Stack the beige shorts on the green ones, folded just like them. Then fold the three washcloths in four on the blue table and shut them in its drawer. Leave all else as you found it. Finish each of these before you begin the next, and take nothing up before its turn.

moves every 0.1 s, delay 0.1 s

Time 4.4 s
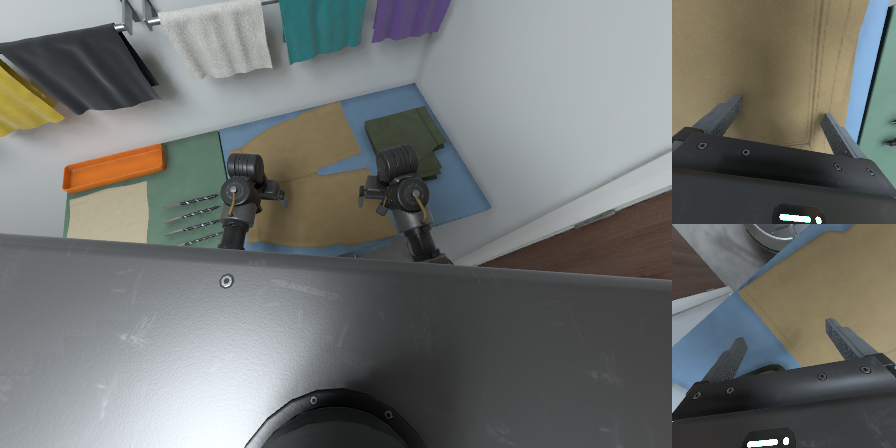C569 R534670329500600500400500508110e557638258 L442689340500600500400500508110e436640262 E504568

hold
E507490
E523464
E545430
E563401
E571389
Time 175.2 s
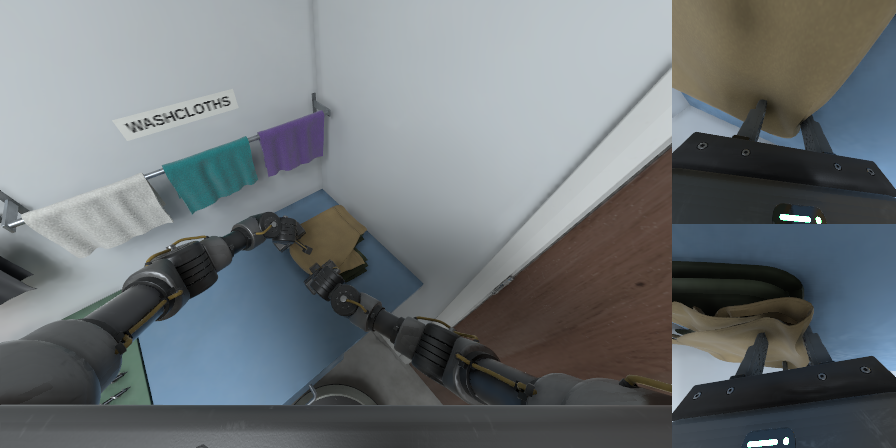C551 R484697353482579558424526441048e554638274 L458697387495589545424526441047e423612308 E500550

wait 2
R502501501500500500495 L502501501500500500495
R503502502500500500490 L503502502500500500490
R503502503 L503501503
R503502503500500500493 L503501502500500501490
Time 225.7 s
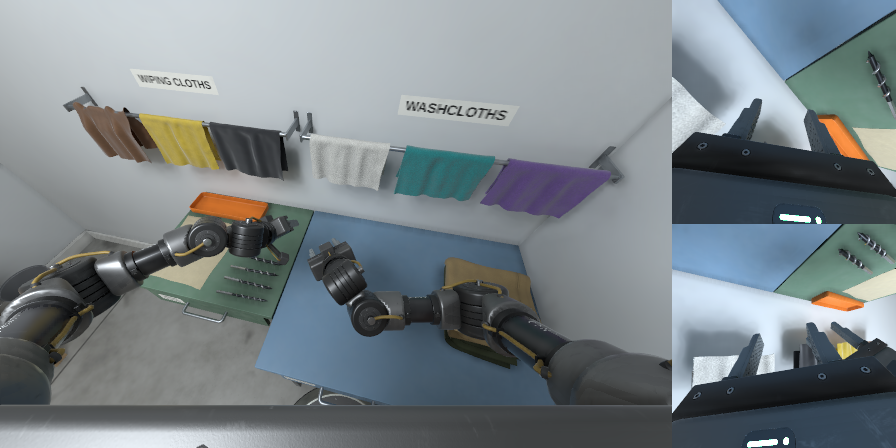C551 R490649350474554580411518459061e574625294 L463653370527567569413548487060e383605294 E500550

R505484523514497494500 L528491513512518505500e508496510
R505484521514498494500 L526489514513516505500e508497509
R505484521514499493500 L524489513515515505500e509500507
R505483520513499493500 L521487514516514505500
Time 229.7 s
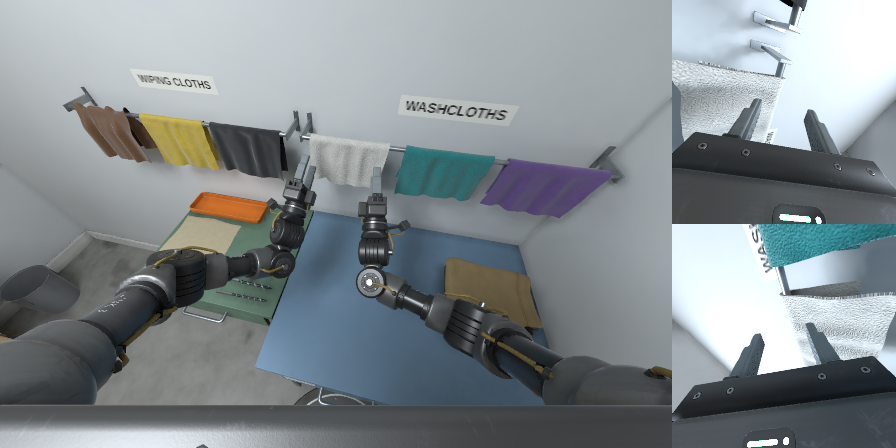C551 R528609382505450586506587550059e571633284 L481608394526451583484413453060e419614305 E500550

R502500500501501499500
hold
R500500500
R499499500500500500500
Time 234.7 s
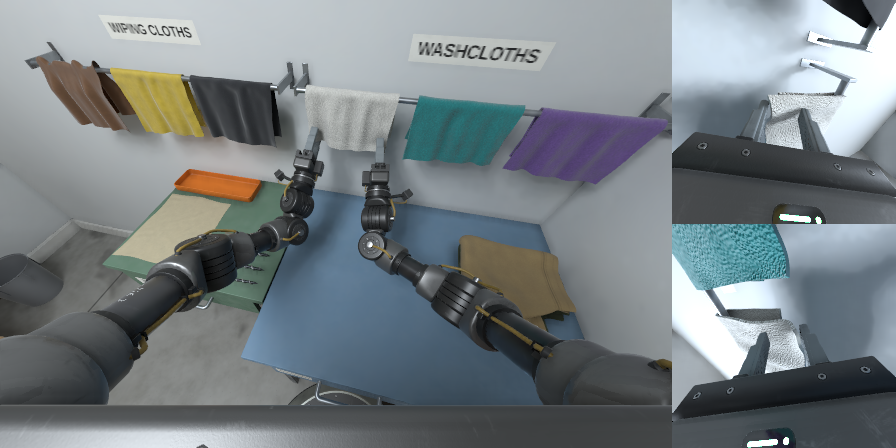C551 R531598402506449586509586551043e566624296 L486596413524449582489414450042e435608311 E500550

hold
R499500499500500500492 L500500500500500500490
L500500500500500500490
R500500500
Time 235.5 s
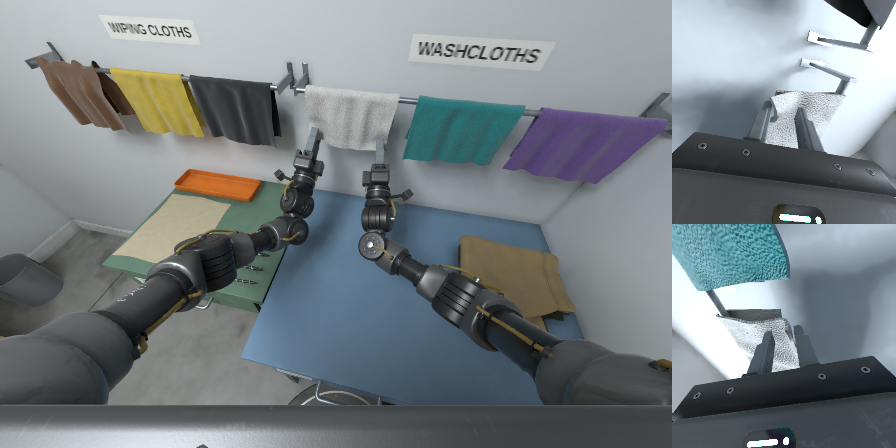C551 R531599402506449586509586551026e566624296 L486596413525449582490414450032e435608311 E500550

L500500500
R500500500500500500491 L500500500500500500492
R500501500 L500501500
R500501501500500500493 L500501500500500500492
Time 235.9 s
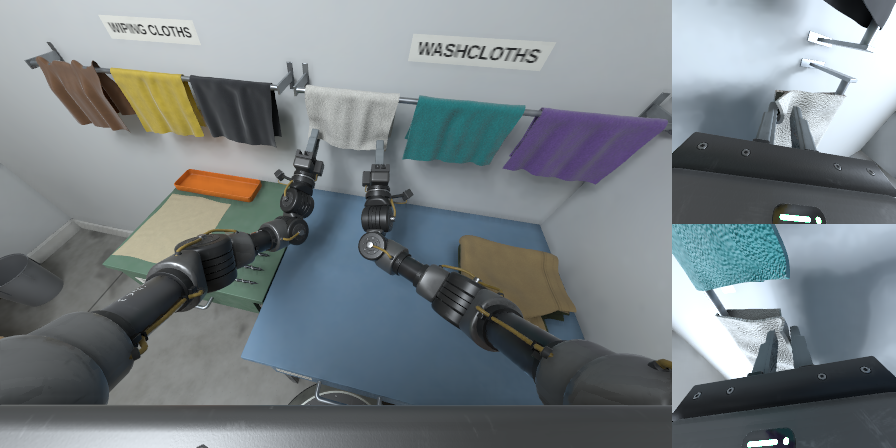C551 R531599402506449586509586551017e566624296 L486596413524449582490414450017e435608311 E500550

R500501501 L500501501
R500501501500500500495 L500501501500500500495
R500502501500500500495 L501501501500500500495
L501501500
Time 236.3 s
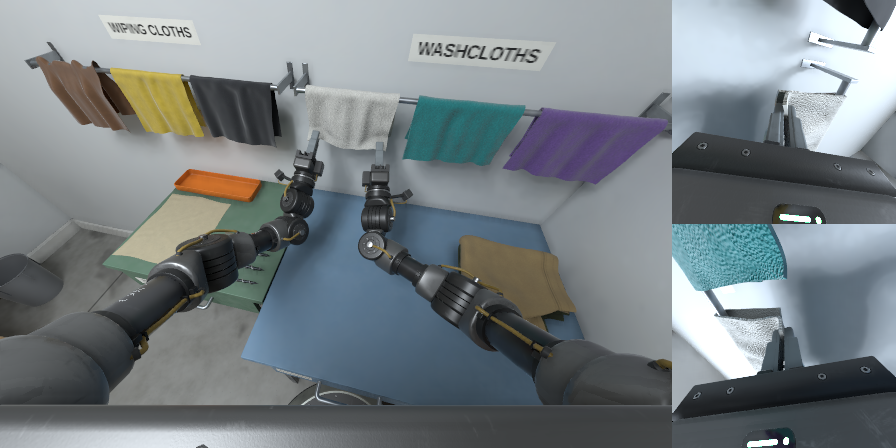C551 R531599402506449586509586551003e565624296 L486597413524449582490414450003e436608311 E500550

hold
hold
L500500500500500500490
hold
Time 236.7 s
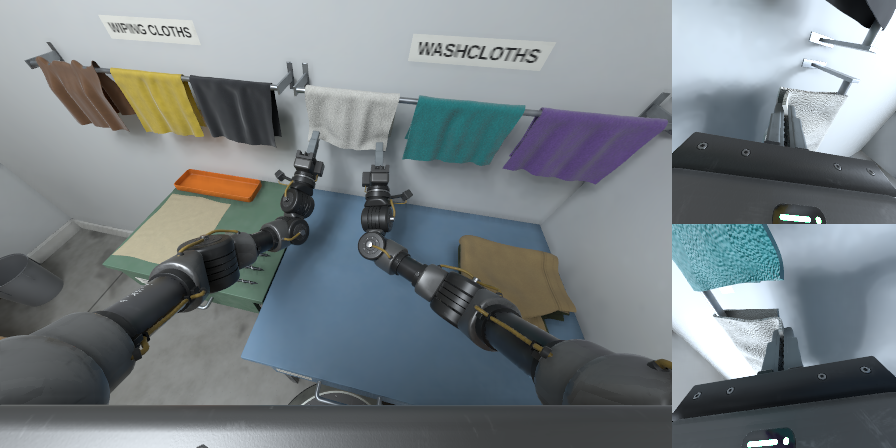C551 R531600402506449586509586551003e565624296 L486597413524449582490414450003e436609311 E500550

hold
hold
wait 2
B496500500
B485500500
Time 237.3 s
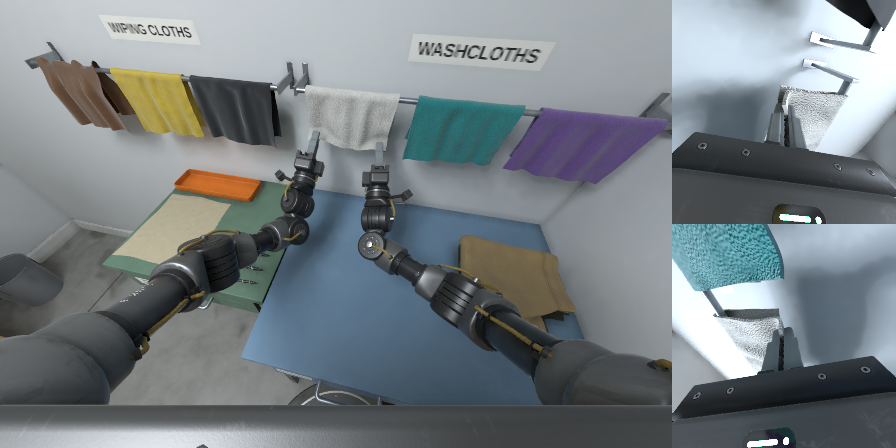C551 R531599402506449586509586551003e565624296 L486597413524449582490414450003e437609311 E500550

B469500500
B455500498
B446500497
B442500497
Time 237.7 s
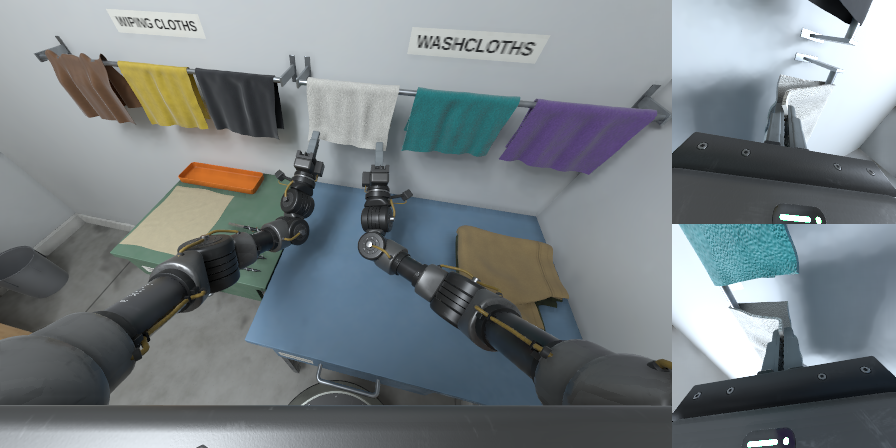C551 R531600402506449586509586551003e565624297 L486598413524449583489414450003e437608312 E500550

B444500498
B453500499
B467500499
B483500500
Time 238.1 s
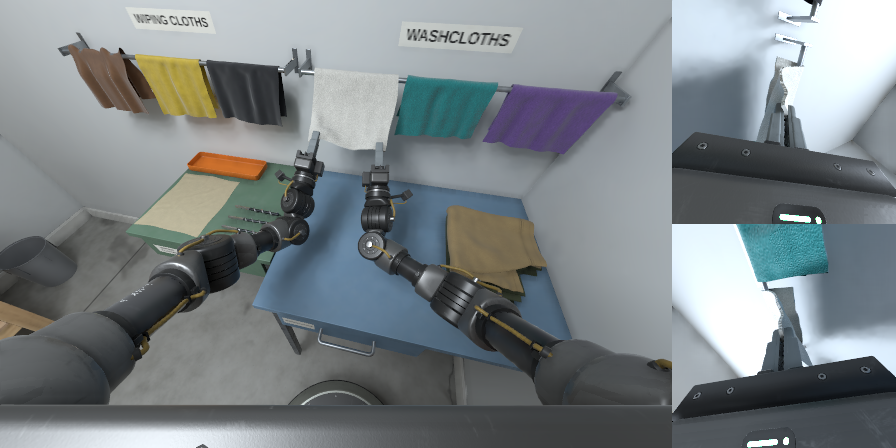C551 R531599403506448585509586551003e565624299 L486597414524449582490414450003e436609314 E500550

hold
hold
hold
R500499499
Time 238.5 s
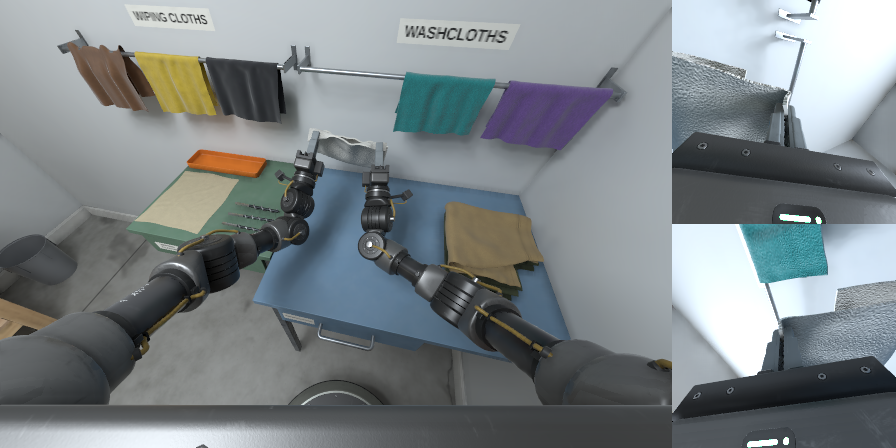C551 R531600402506449586509586551003e565624295 L486598413524449583490414450003e436608310 E500550

hold
hold
hold
hold
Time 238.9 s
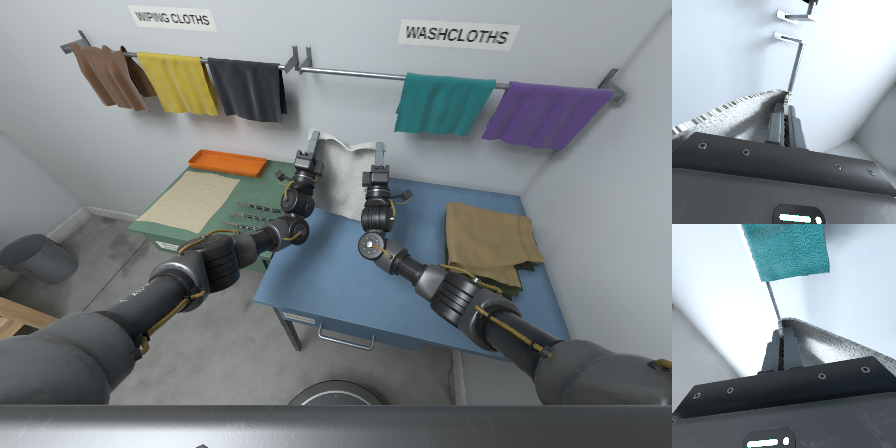C551 R531599403506449586509586551003e565624296 L486597413524449582490414450003e436609311 E500550

hold
hold
hold
hold
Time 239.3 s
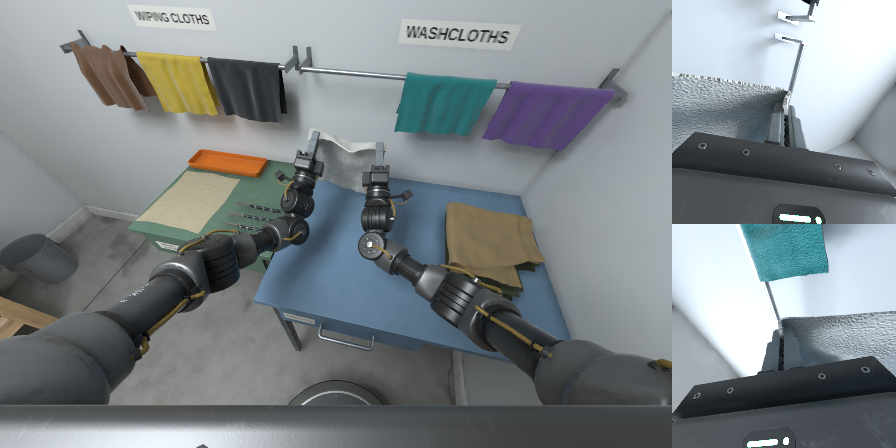C551 R531599402506449586509586551003e565624296 L486597413524449582490414450003e437609311 E500550

hold
hold
hold
hold
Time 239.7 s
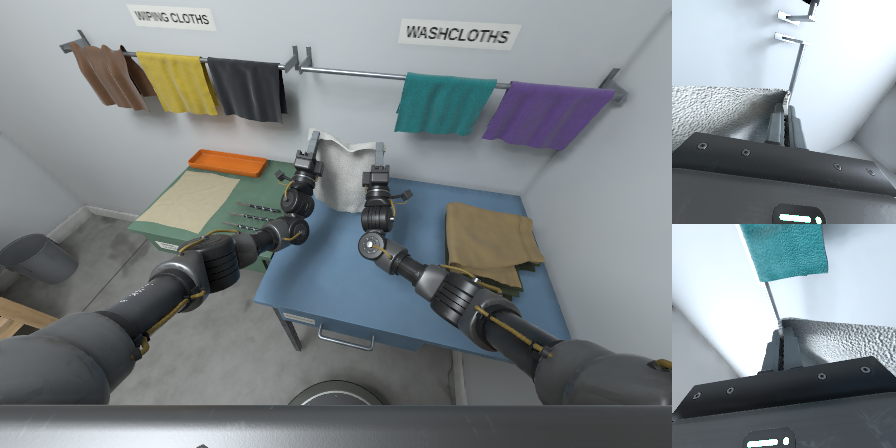C551 R531600402506449586509586551003e565624296 L486597413524449582490414450003e437609311 E500550

hold
hold
hold
hold
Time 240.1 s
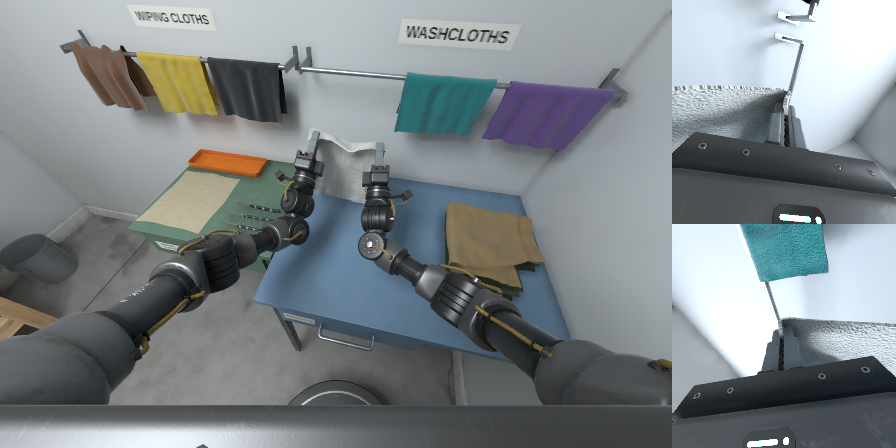C551 R531600402506449586509586551003e565624296 L486597413524449582490414450003e436609311 E500550

hold
hold
hold
hold
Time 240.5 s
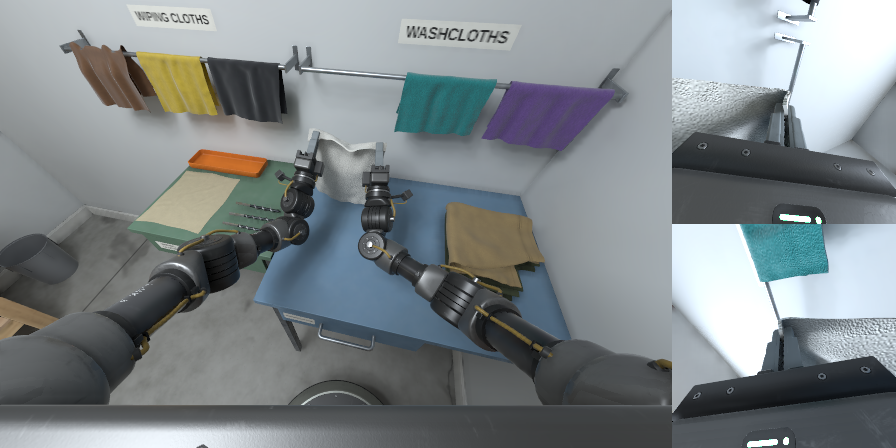C551 R531599402506449586509586551003e565624296 L486597413524449582490414450003e436609311 E500550

hold
hold
hold
hold
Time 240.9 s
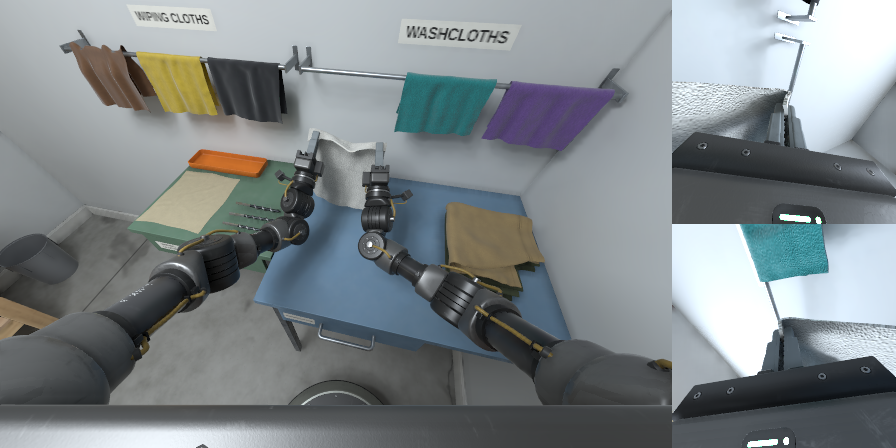C551 R531599402506449586509586551003e565624296 L486597413524449582490414450003e436609311 E500550

hold
hold
hold
hold
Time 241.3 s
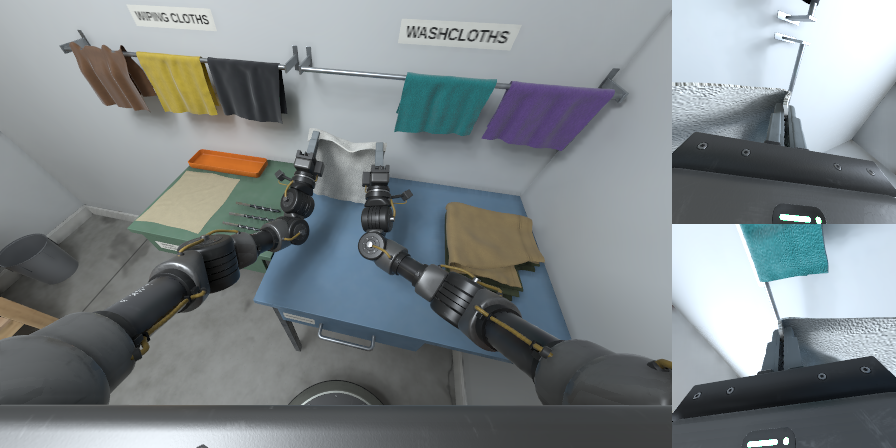C551 R531599402506449586509586551003e565624296 L486597413524449582490414450003e436609311 E500550

hold
hold
hold
hold
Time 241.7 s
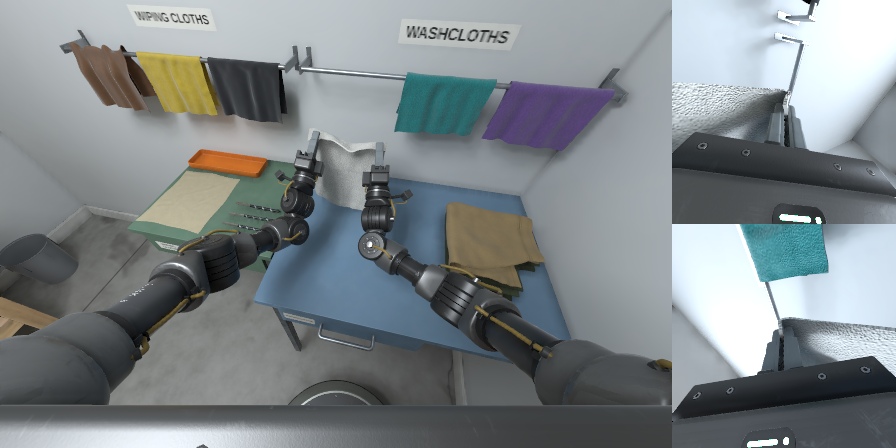C551 R531599402506449586509586551003e565624296 L486597413524449582490414450003e437609311 E500550

hold
hold
hold
hold
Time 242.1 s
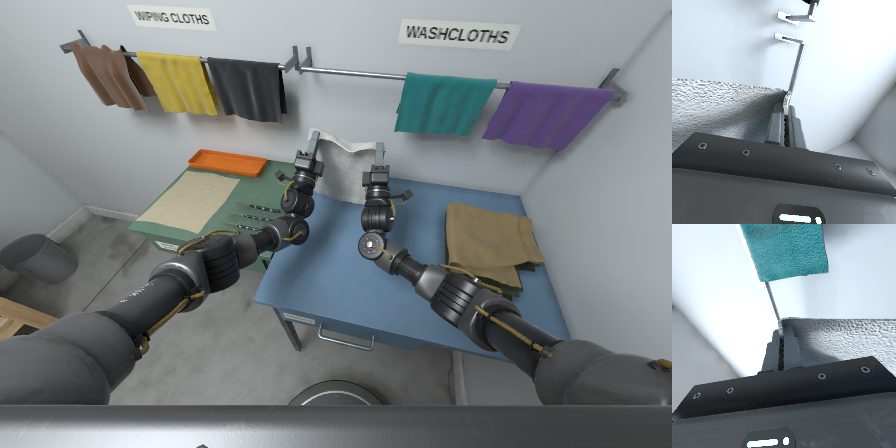C551 R531599402506449586509586551003e565624296 L486597413524449582490414450003e437609311 E500550

hold
hold
hold
hold
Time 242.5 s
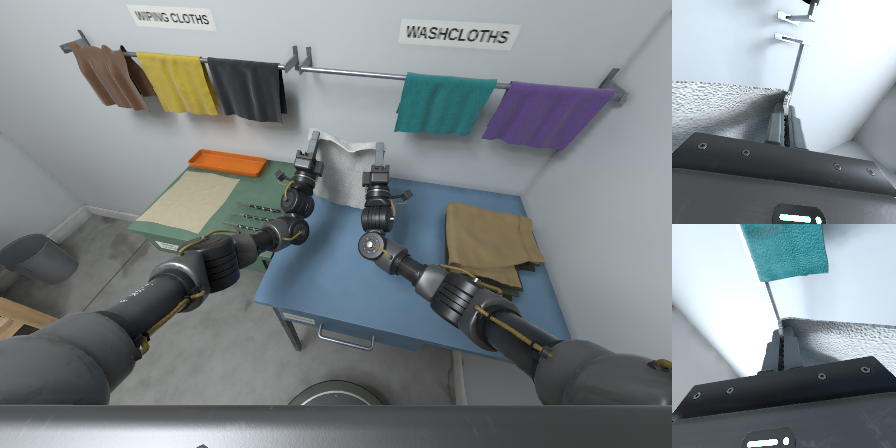C551 R531599402506449586509586551003e565624296 L486597413524449582490414450003e437609311 E500550

hold
hold
hold
hold
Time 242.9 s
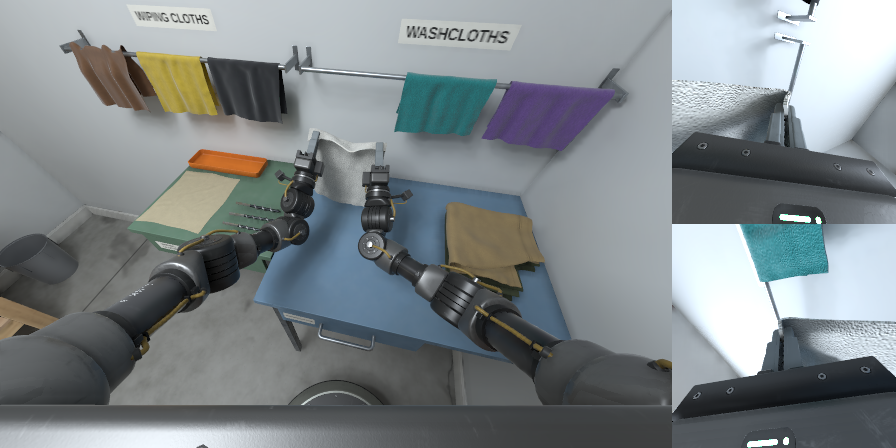C551 R531599402506449586509586551003e565624296 L486597413524449582490414450003e437609311 E500550

hold
hold
hold
hold
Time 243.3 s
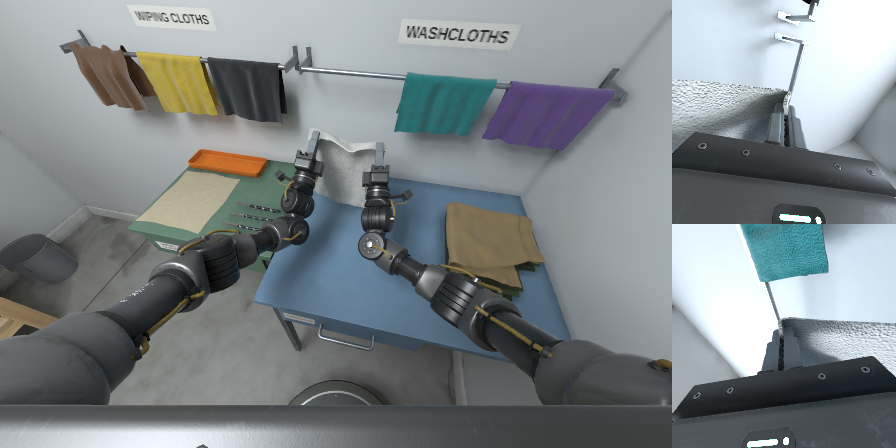C551 R531599402506449586509586551003e565624296 L486597413524449582490414450003e437609311 E500550

hold
hold
hold
hold
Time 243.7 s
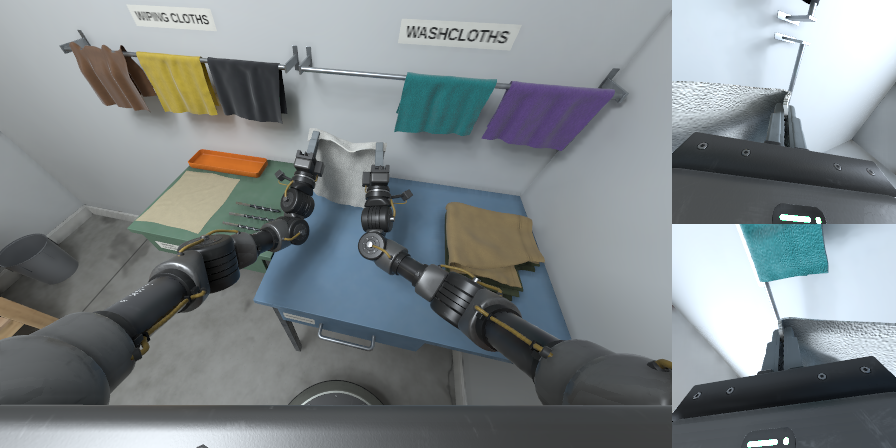C551 R531599402506449586509586551003e565624296 L486597413524449582490414450003e437609311 E500550

hold
hold
hold
hold
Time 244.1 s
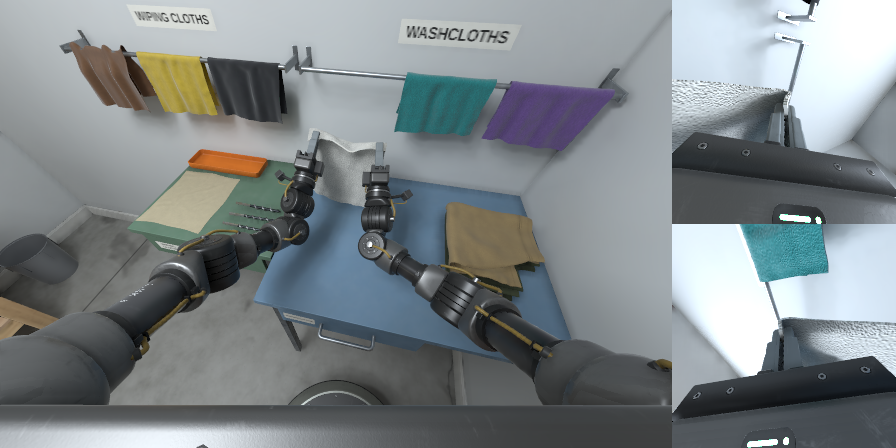C551 R531599402506449586509586551003e565624296 L486597413524449582490414450003e437609311 E500550

hold
hold
hold
hold
R498499495498499501500 L498499495
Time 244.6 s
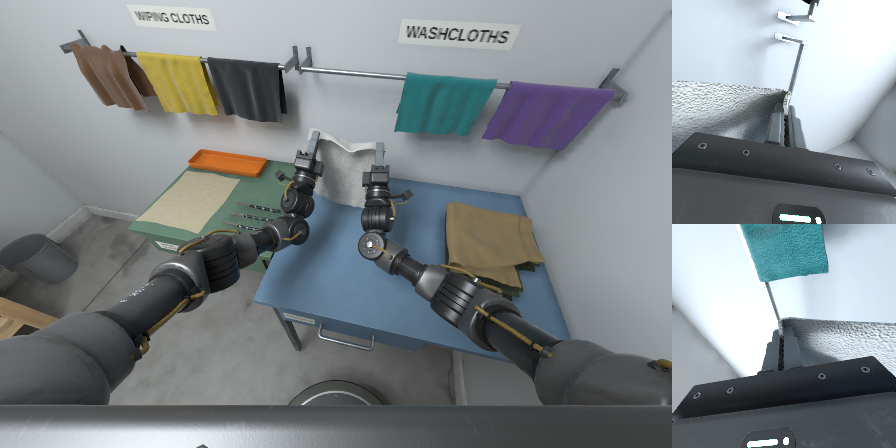C551 R531599402506449586509586551003e565624296 L486597413524449582490414450003e437609311 E500550

R496498490497499501500 L495499490499501500500
R493497483494498502500 L491499483498501500500
R490496478493497502500 L488498478498501500500
R489496475491496503500 L488499474498502500500
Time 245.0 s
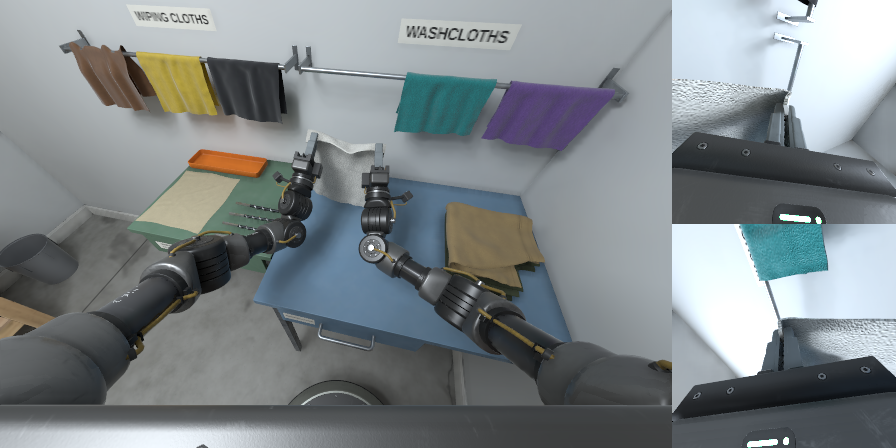C551 R530599399505452588507588548003e568626294 L485597410525450583489413451003e430609310 E500550

R490496475491496503500 L488499474498502500500
R490496476491496503500 L489499474497502501500
R490496476491496503500 L488499475497502501500
R490497475491496503500 L488499475497502500500
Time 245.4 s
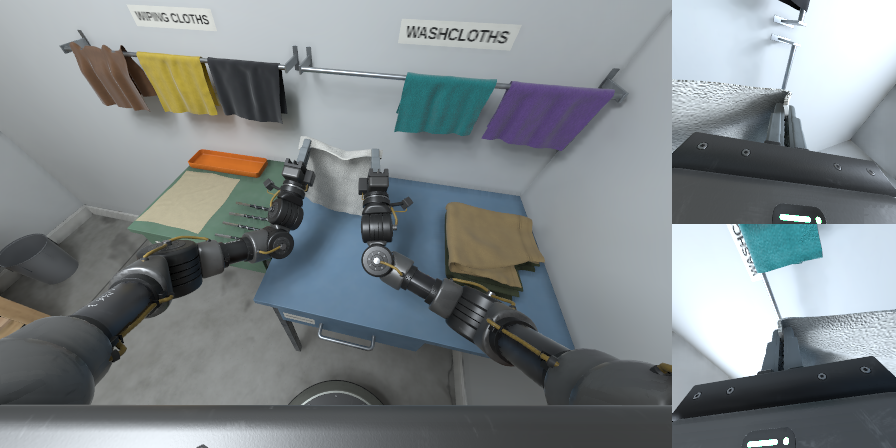C551 R526598390502463593501593537003e573629289 L480597401527453584489412454003e416609308 E500550

R490498475491496502500 L488500475497502500500e471496493
R490499475492496502500 L489500474497502500500
R490500475492496502500e499505492 L488499475496502501500
R489500475492496503500 L488500475496502501500
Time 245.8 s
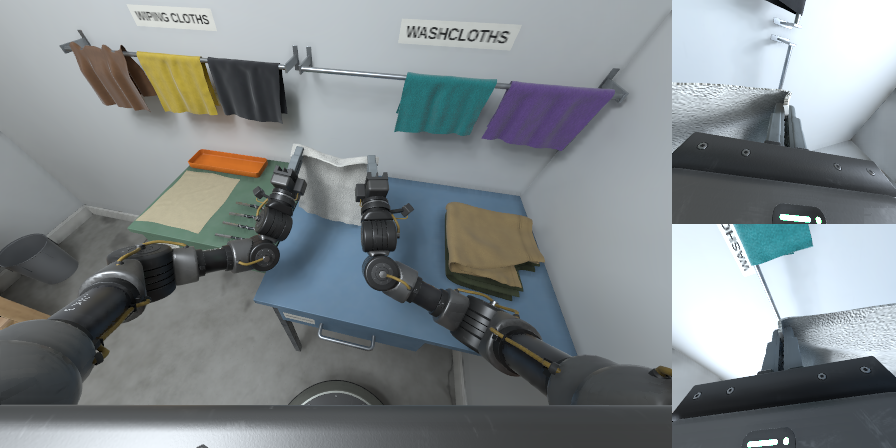C551 R522597381498474597497597526003e575632285 L476597391529457585488410459003e405608305 E500550

R489500475492496502500 L488499475496502501500
R489500475492496502500 L489501474496502501500
R490500475492496502500 L489501474496502501500
R490501474492496502500 L489501474496502501500
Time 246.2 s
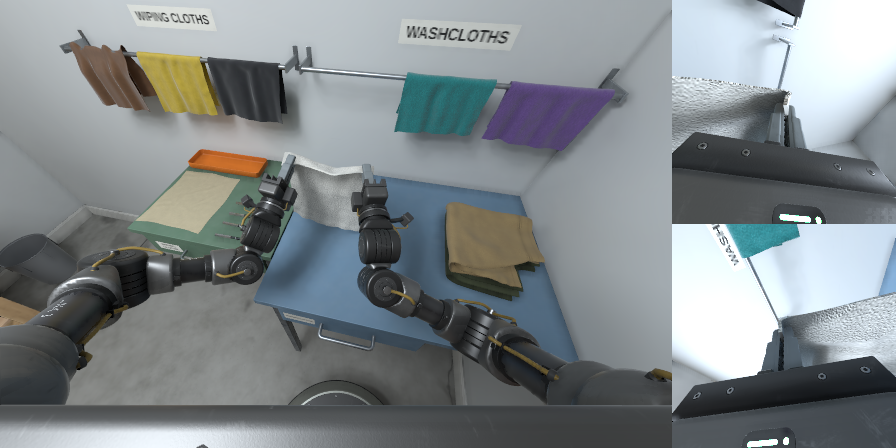C551 R518597371494484599493599515003e574634282 L471597382532462587488407464003e395607301 E500550

R490501474492496502500 L489501475495501501500
R490503476490496501500 L490502477494501501500e480493491
R492505480488496501500e476508486 L492505481492501502500e481492492
R496512493487498500500e476507487 L496512494491500503500e489493497
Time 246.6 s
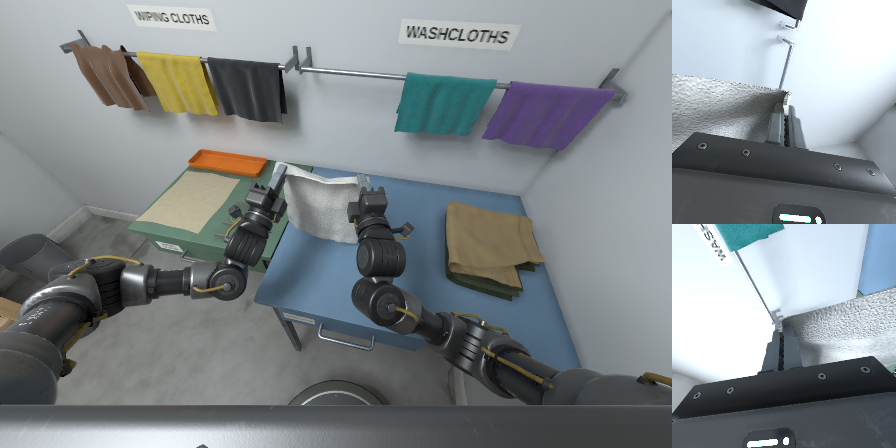C551 R514598362489495599490599504003e569637277 L467597372534468589489405470003e386606296 E500550

R501518507488501499500e484504494 L500519507490499504500
R504523517490502498500e495499502 L503523516491498504500
R505523520491502499500 L505523520490497503500
R506522520491502499500 L505522521490497503500
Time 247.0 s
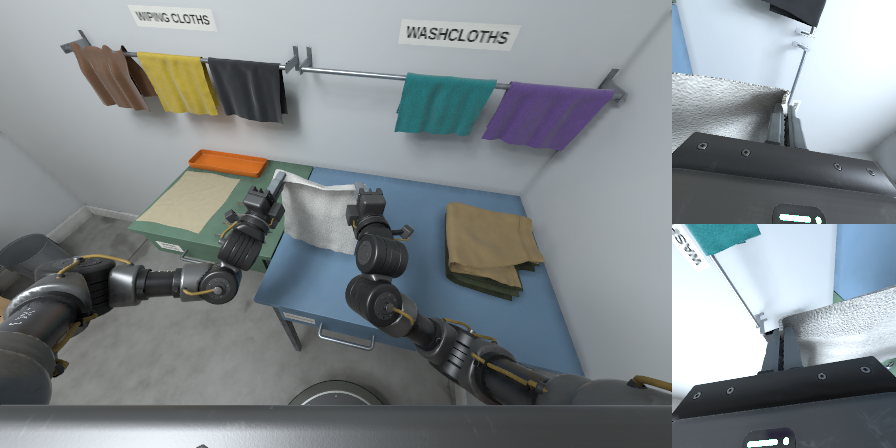C551 R514603362488511599491599488003e563639274 L467603373534480592493402481003e384604296 E500550

R505520520491501499500 L505519521489498504500
R505519521491501499500 L504519521489498504500
R505518522492501500500 L505518522488498504500
R505518523492501500500 L506518522488498504500
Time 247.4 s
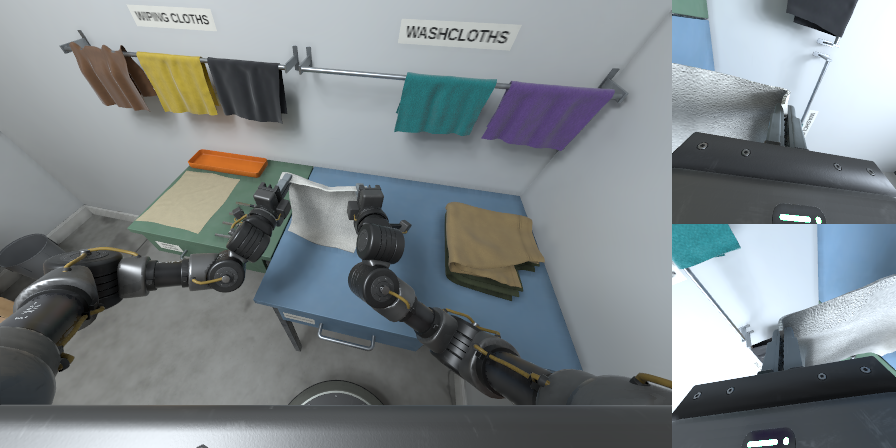C551 R516611370490522597492597477003e564637278 L468611381532494595498400494003e387603299 E500550

R505518523492501499500 L506517523488498504500
R506517523492501499500 L505518522488498504500
R505518521492501500500 L504517522488498503500e506486513
R505518522492501500500 L504518521489499503500e507487513
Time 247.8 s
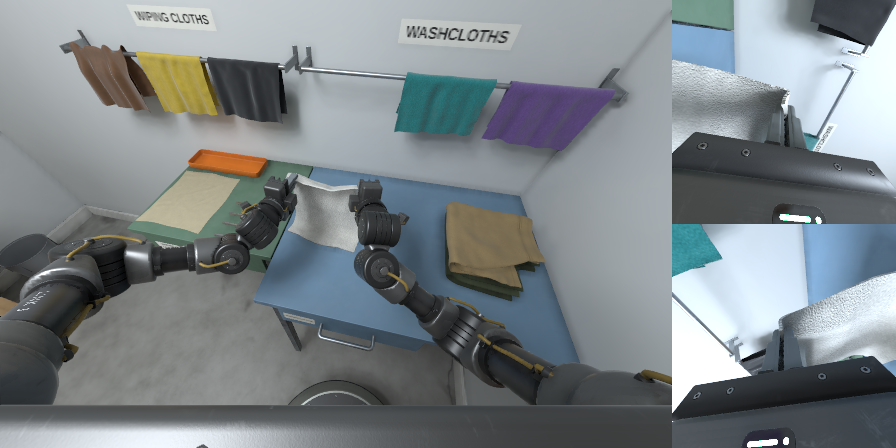C551 R517618379492532594492594468003e566634282 L470618389529509595503400509003e390600303 E500550

R504518521492501500500 L505518521489499503500
R505518521493501500500 L505519521489499504500
R505518520493501500500 L504518521490498504500
R505519520493500500500 L505519521490499504500
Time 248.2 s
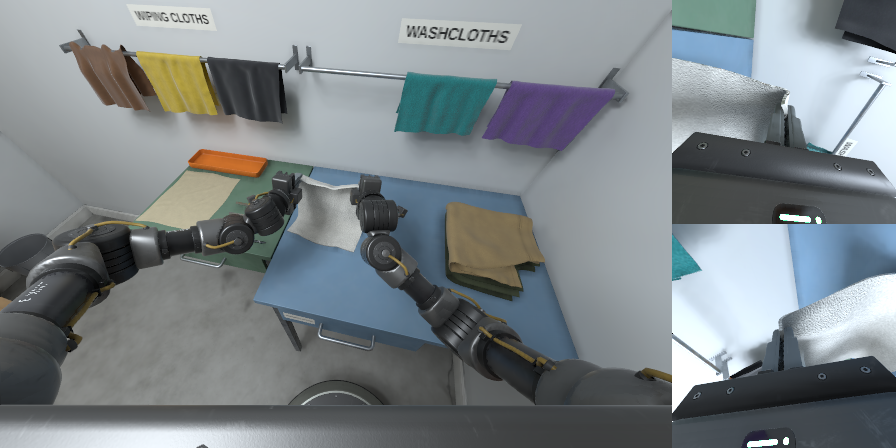C551 R519625387493541591491591459003e565633284 L472625397527523594506403522002e393596308 E500550

R504519520493500500500 L505519520490499503500
R505519520493501500500 L505519520490499503500
R504518520493501500500 L504519519491499503500
R503515516495501500500 L503516516492499503500
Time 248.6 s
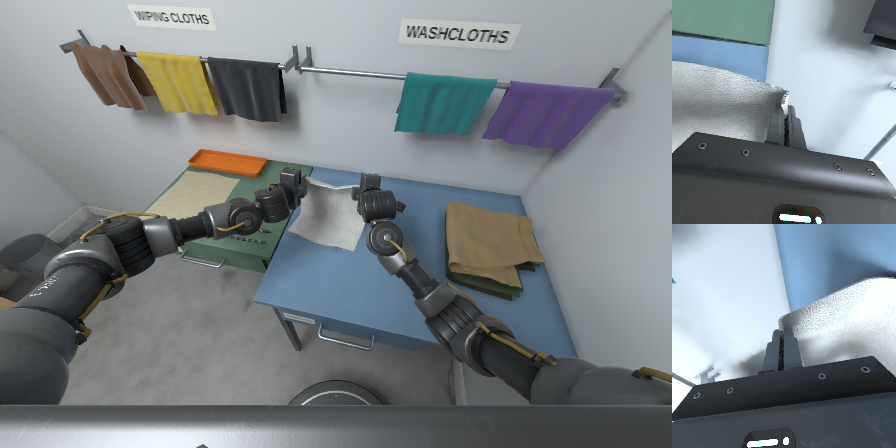C551 R521632395494549587491587451003e562632286 L474632405524536590510407534002e399595311 E500550

R503512512496500500500 L502512512494499502500
R501506506 L501506506
L501502502
hold
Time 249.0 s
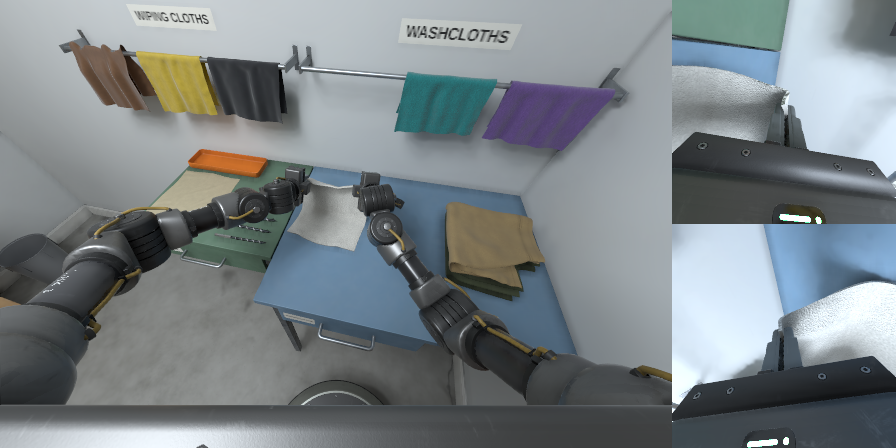C551 R522637400495554584491584446003e559630288 L475637410522543587512410542002e405595313 E500550

hold
hold
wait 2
R500504498498501499500 L499504499497501500500
R499508495496502498500 L499508497494501501500
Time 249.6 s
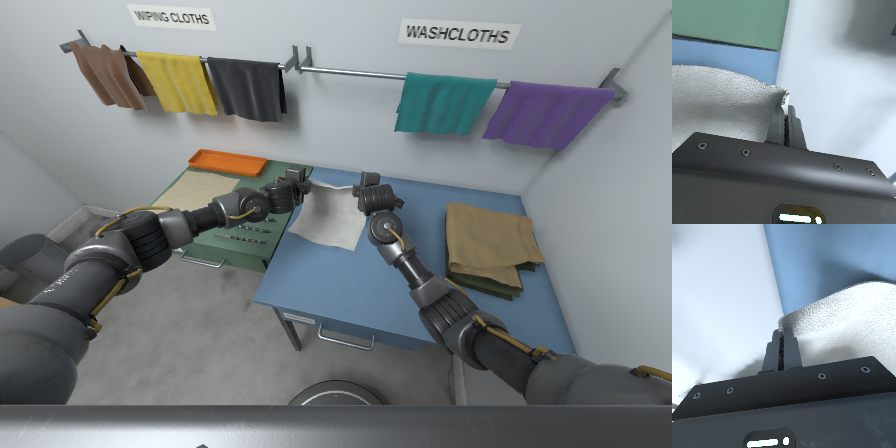C551 R522637400495554584491584446003e559630289 L475637410522543587512410542002e405595314 E500550

R497512491494503498500 L497512495491501501500
R496514488493504498500 L497515492489501502500
R495516485493504499500 L495516490489501502500
R495516484494504499500 L495515488490501502500
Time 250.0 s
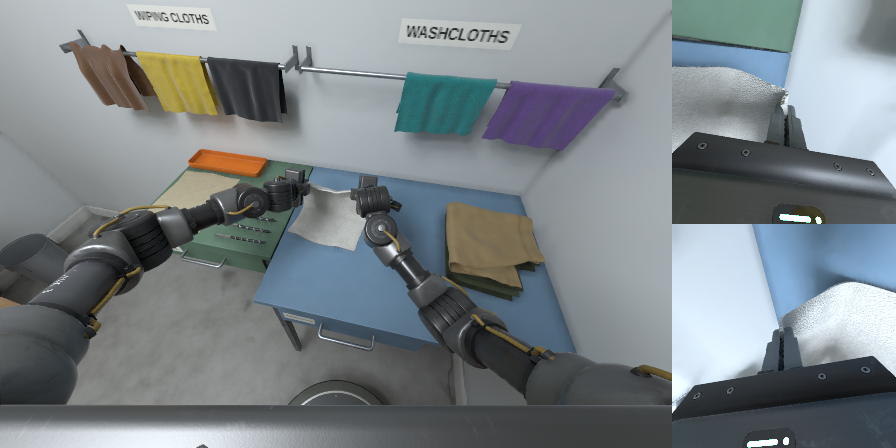C551 R521641397499559581491580441003e559629289 L474641409522552583514414550002e405595314 E500550

R495515482494504499500 L495514487492501502500
R495513482495504499500 L495512486493501502500
R494512482495504499500 L495512485493501502500
R494511482496504500500 L494511485494500502500e495499498
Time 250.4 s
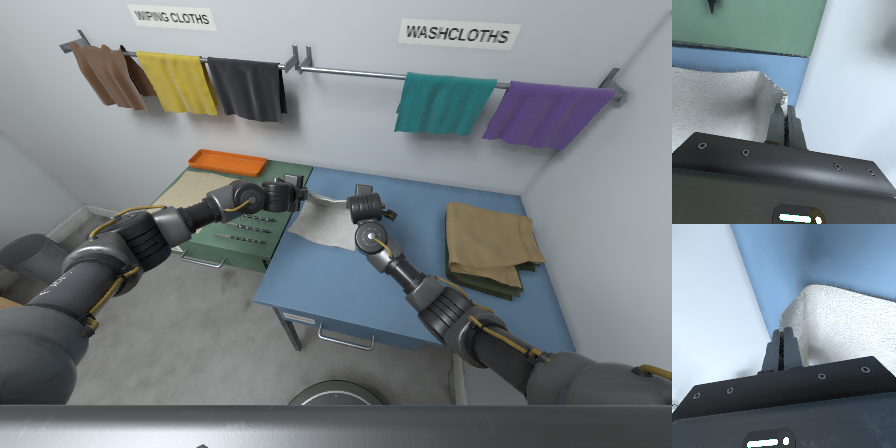C551 R519647391504565576488576436003e559629289 L472647404522561576517421559002e404595313 E500550

R494510481496504500500 L494511485494500502500e494499498
R494511481496504500500 L494511484495500502500e494500497
R494512482496503500500 L495512484495501501500
R495512483496503500500 L495512484495501501500
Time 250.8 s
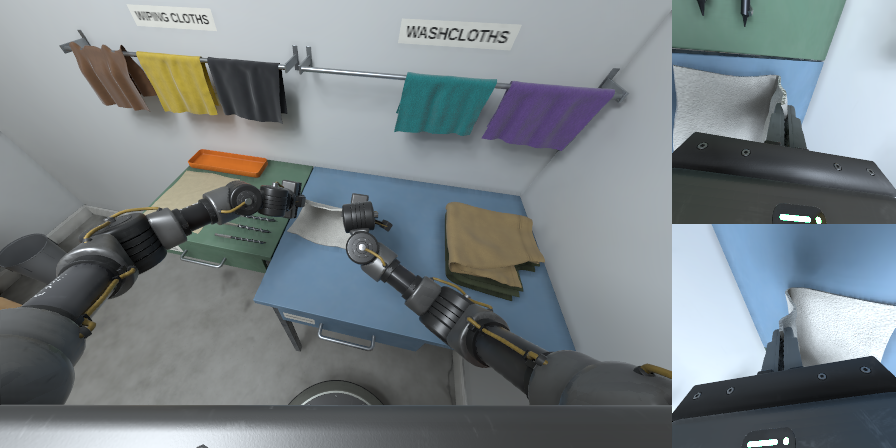C551 R517651384508569572485572433003e559629290 L470651398520567571519426564002e402596312 E500550

R495512482497504500500 L495513484495501501500
R495512482497504500500 L495513485496500501500
R495513483497504500500 L494513485497501501500
R495514483497503500500 L495513485497501501500
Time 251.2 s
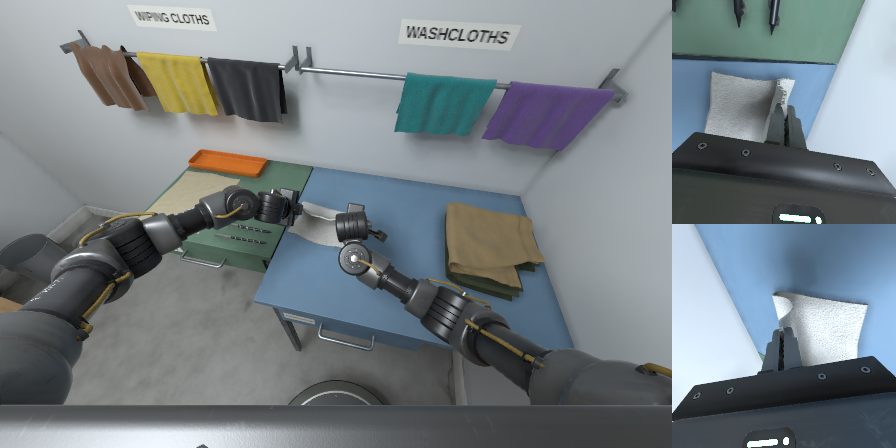C551 R515656377511571569482570431003e560629290 L468656392520571567520430568002e400597310 E500550

R495513483498503500500 L495513484497501501500
R495513483498503499500 L496514485497500501500
R497511487498503499500 L496511488
R497509490 L497509491
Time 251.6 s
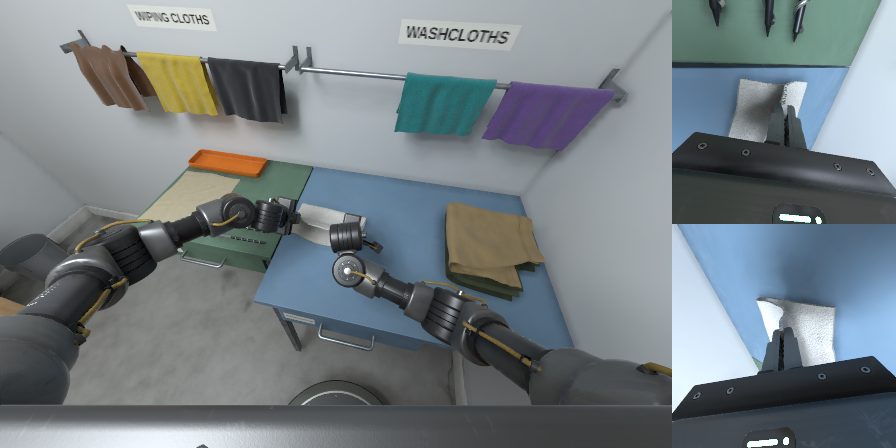C551 R513661371514573567479568430003e559629290 L466661387520574565522432570002e397599308 E500550

R498505494499502500500 L498505495499501500500
hold
hold
hold
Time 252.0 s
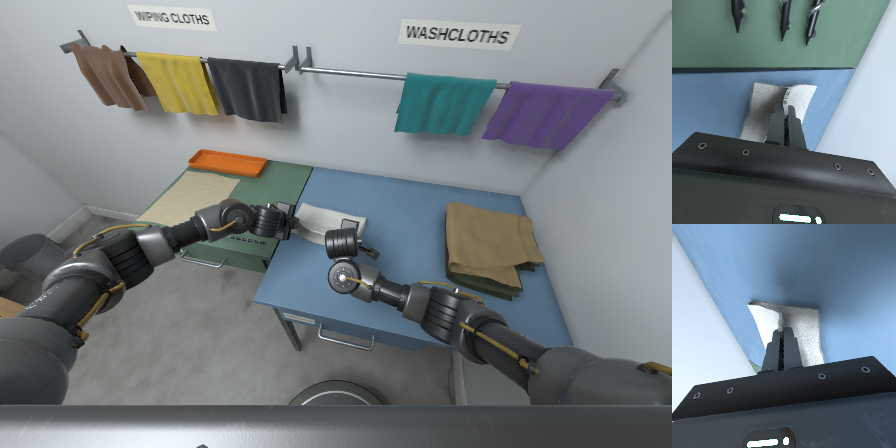C551 R512663368516574566478567429003e558628291 L465663384520574564522433571002e396600306 E500550

hold
R500502499 L500502499
R500504498 L500504499
R500507497 L499507498
R499509497 L499509498499501501500
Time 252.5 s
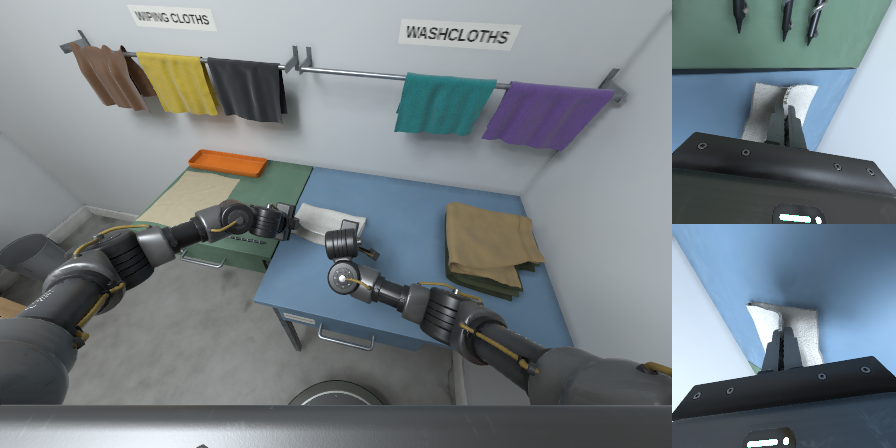C551 R512664368516574565478567429003e558629290 L465664384520574564522433571002e396601306 E500550

R499511496500501501500 L499511498
R499510496 L499510499
R499509496500501500500 L499509499499501500500
R500506498 L500506499
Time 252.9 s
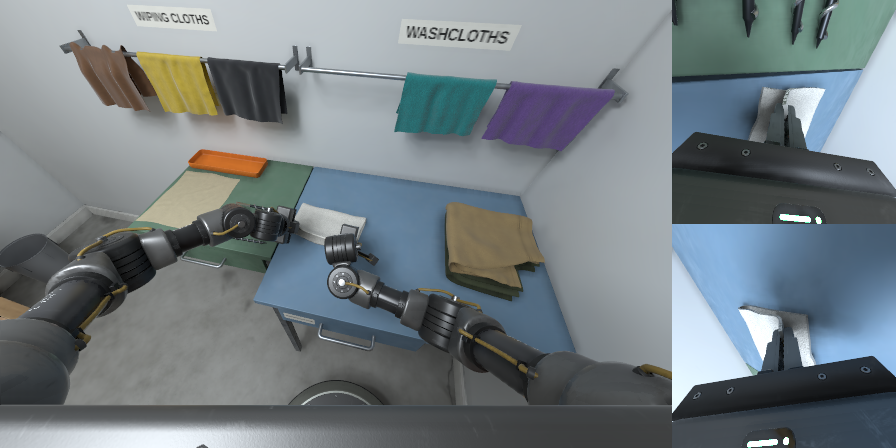C551 R512668366516574565477567429003e557631287 L465668384520575563524434571002e397602306 E500550

L500504499
R500501499
hold
hold
